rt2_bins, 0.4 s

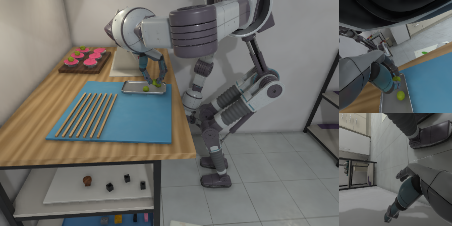R 6 -357 232, -80 -60 0, -47 62 -62, 119, tips 21 -14 152, 30 130 154, 6 130 155. L 428 321 893, -13 8 -99, 97 19 -11, 15, tips 22 -40 152, 34 -75 154, 9 -75 154. Base. Camera 333 1229 1306, 2 -84 -54, -100 -5 3

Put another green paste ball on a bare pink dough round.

0 128 128 128 128 128 128 0 128 128 128 128 128 128 128 128 128 195 112 135 126 125 158 227 128 128 128 128 128 128 128 128 128 128 128 128
